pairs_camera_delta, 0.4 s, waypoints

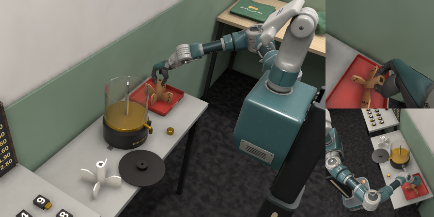R -16 -130 1643, -10 77 63, -78 -45 43, 21, tips 14 29 124, 23 63 125, 6 66 125, -10 43 56, -22 42 51. Base. Camera 1054, 10 -77 -64

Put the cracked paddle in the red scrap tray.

position x=+0 y=-1 z=+0 rotation rx=+0.1 ry=-0.9 rz=-0.8 grip=+2 thumb thumb_x=+0 thumb_y=-2 thumb_z=+0 index index_x=+0 index_y=+2 index_z=+0 middle middle_x=+0 middle_y=+2 middle_z=+0 ring ring_x=+0 ring_y=-1 ring_z=+0 little little_x=+1 little_y=-1 little_z=+0 | base forward=+0 left=+0 turn_left=+0.0
